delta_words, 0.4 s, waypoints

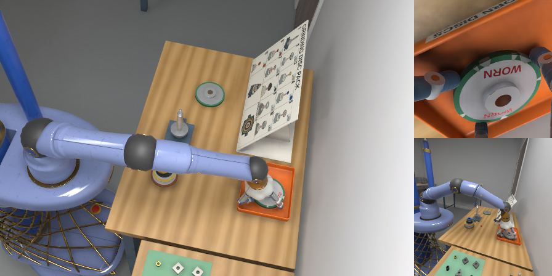R 289 1386 624, 25 96 13, 85 -29 44, 98, tips 0 -35 134, 59 30 151, -62 33 151. Base. Camera 1402, 7 86 51, 100 -8 0

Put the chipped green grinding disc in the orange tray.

R right 0 tipaway 0 open 13t500500500i509505499m493504499
